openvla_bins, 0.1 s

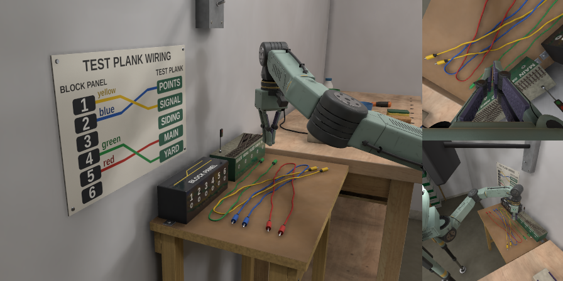R 174 -6 1149, 0 96 29, -96 8 -27, 2. Base. Camera 1304, 0 -96 -28

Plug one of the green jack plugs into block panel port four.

129 127 140 128 149 134 71 128 128 128
